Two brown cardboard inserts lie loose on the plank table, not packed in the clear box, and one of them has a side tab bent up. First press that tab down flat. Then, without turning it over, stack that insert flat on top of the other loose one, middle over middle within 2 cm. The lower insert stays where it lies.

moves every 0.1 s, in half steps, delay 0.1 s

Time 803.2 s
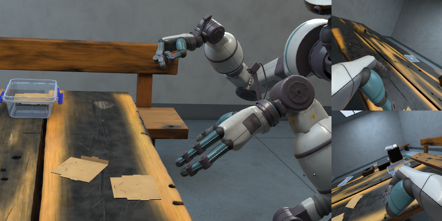C517 R509591679476561424404497529000t533556603i526559652m509555593e609629783 L527600507429564530533493594119t521513652i530370654m506370654e652647490

R472520441512484516500 L443510537482526497500
R460528419516478522500i500500501e442506472 L424514550476534497500
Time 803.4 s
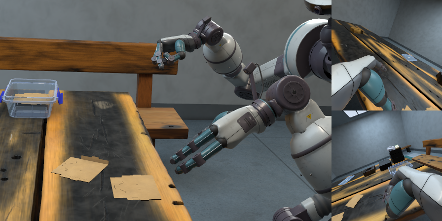C517 R507592676476562425403494525000t532555602i526559652m509555593e606627783 L523601509431565531538497593119t521513652i530370654m506370654e650646489

R454532405519474527500t499500499i500498500e428520453 L411514561470540497500
R452534398520474529500e424530440 L403516567467544498500
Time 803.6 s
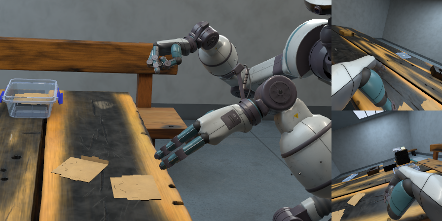C517 R502596665478566428403482514000t530555600i526559653m509555593e596628777 L514603516437571533552506585119t521514652i530370654m506370654e642642488

R450536395520474529500i500501500e427534432 L402516569467544498500
R451536393520472529500i500501500e428532428 L404516569469544499500
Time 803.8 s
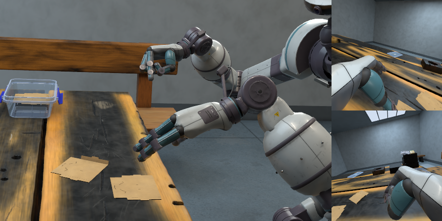C517 R497599657478569431404474505000t530555600i526558653m509555593e592630774 L506605522442575533562514577119t521514652i530370654m506370654e638640488

R451534393520472529500i500499500e432528427 L401516571469546499500
R450534395520472529500i500501501e435522426 L401516572469546499500
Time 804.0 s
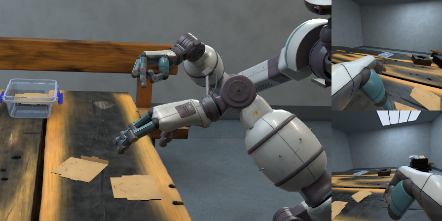C517 R492603645478573435407465493000t530555600i526559653m509555593e583633766 L496606529449579532574521564119t521514652i530370654m506370654e629637488

R450536395520472529500i500500501 L401514571467544498500
R452536396520472529500 L403516571467544498500
